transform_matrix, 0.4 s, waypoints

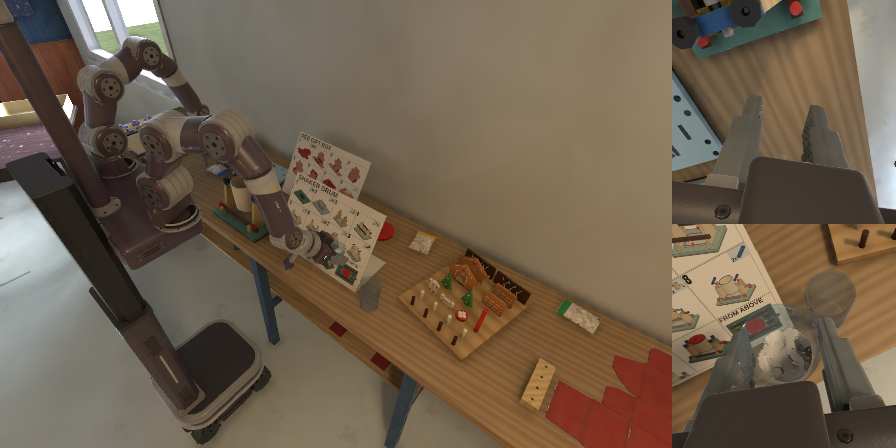R 335 -540 258, 69 -16 -71, -28 -96 -5, 49. L 410 234 233, -1 0 -100, -88 48 1, 33. Base. Camera -205 -1001 993, 57 50 -65, 66 -75 0
right matrix: 0.670 -0.284 0.686 0.335 -0.238 -0.957 -0.164 -0.540 0.703 -0.053 -0.709 0.258; gripper: 0.049
left matrix: -0.476 -0.880 -0.008 0.410 -0.880 0.476 -0.002 0.234 0.006 0.006 -1.000 0.233; gripper: 0.033
base: 0.000 0.000 0.000

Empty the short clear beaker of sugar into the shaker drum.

right matrix: 0.712 -0.157 0.684 0.343 -0.183 -0.983 -0.035 -0.436 0.678 -0.100 -0.729 0.258; gripper: 0.045
left matrix: -0.476 -0.880 -0.008 0.410 -0.880 0.476 -0.003 0.234 0.007 0.006 -1.000 0.233
